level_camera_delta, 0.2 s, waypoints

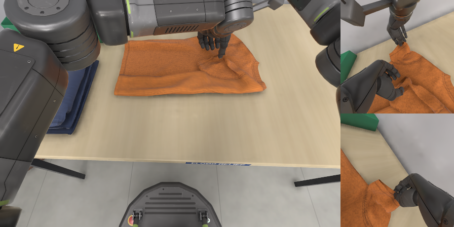R 197 373 601, 0 100 1, -46 -1 89, 0, tips 16 50 121, 21 58 126, 4 52 124, -13 49 122, -27 51 109. L 154 380 437, 21 98 1, 20 -4 -98, 29, tips 15 -25 124, 21 -69 125, 4 -69 125, -13 -69 122, -28 -71 110. Base. Head 0 52. Camera 435, 0 88 47, 100 0 0

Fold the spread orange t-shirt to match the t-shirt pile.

R500500500499501499501t502518489i498480492m500496498r500501500l500500500 L505507503498494508499t499500500i500499500m500500500r500500500l500500500 B501500500
